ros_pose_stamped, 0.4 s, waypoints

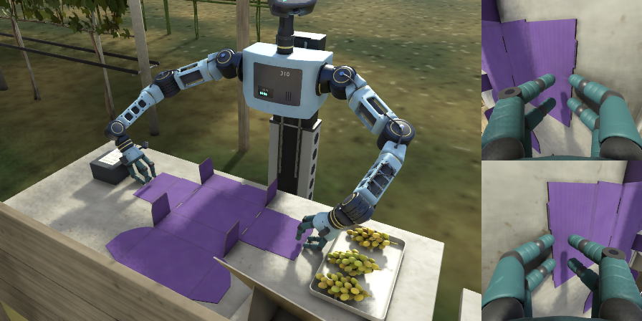R 481 -372 25, 2 62 -79, 2 79 62, 16, tips 19 -17 132, 19 16 131, -19 16 131, -19 -16 131. L 497 287 25, -1 -62 -79, 2 79 -62, 16, tips 18 16 131, 19 -16 131, -19 -16 131, -19 16 131. Base. Camera 1341 543 856, -73 -42 -53, -49 87 -1
right_pose: {position: {x: 0.4812, y: -0.3725, z: 0.0251}, orientation: {x: 0.012, y: 0.945, z: 0.327, w: 0.006}}
right_gripper: {position: 0.0163}
right_thumb: {thumb_x: 0.0187, thumb_y: -0.0168, thumb_z: 0.1315}
right_index: {index_x: 0.0186, index_y: 0.0157, index_z: 0.1308}
right_middle: {middle_x: -0.0186, middle_y: 0.0157, middle_z: 0.1309}
right_ring: {ring_x: -0.0186, ring_y: -0.0159, ring_z: 0.1307}
left_pose: {position: {x: 0.4965, y: 0.2872, z: 0.0249}, orientation: {x: -0.009, y: -0.945, z: 0.327, w: 0.002}}
left_gripper: {position: 0.0161}
left_thumb: {thumb_x: 0.0181, thumb_y: 0.0164, thumb_z: 0.1311}
left_index: {index_x: 0.0186, index_y: -0.0159, index_z: 0.1309}
left_middle: {middle_x: -0.0186, middle_y: -0.0158, middle_z: 0.1311}
left_ring: {ring_x: -0.0186, ring_y: 0.0158, ring_z: 0.1309}
base: {forward: 0.0000, left: 0.0000, turn_left: 0.000}

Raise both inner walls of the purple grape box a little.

right_pose: {position: {x: 0.4804, y: -0.3627, z: 0.0237}, orientation: {x: 0.012, y: 0.945, z: 0.326, w: 0.006}}
right_gripper: {position: 0.0164}
right_thumb: {thumb_x: 0.0187, thumb_y: -0.0173, thumb_z: 0.1318}
right_index: {index_x: 0.0186, index_y: 0.0168, index_z: 0.1316}
right_middle: {middle_x: -0.0186, middle_y: 0.0167, middle_z: 0.1316}
right_ring: {ring_x: -0.0186, ring_y: -0.0160, ring_z: 0.1306}
left_pose: {position: {x: 0.4959, y: 0.2779, z: 0.0236}, orientation: {x: -0.009, y: -0.945, z: 0.326, w: 0.001}}
left_gripper: {position: 0.0163}
left_thumb: {thumb_x: 0.0181, thumb_y: 0.0162, thumb_z: 0.1311}
left_index: {index_x: 0.0186, index_y: -0.0161, index_z: 0.1310}
left_middle: {middle_x: -0.0186, middle_y: -0.0159, middle_z: 0.1303}
left_ring: {ring_x: -0.0186, ring_y: 0.0161, ring_z: 0.1310}
base: {forward: -0.0001, left: 0.0000, turn_left: 0.000}
